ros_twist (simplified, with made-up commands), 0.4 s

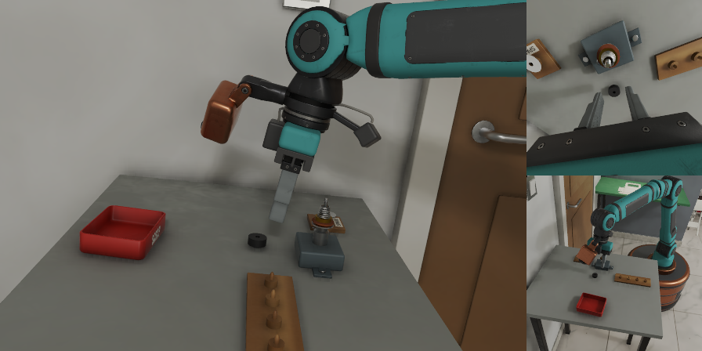R 627 -601 66, 14 -5 -99, 35 93 0, 39. Camera 825 17 293, -25 -93 -27, -97 23 11

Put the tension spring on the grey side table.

twist: {linear: {x: -0.078, y: 0.042, z: 0.071}, angular: {x: -0.18, y: -0.29, z: -0.53}}
gripper: {position: 0.039}
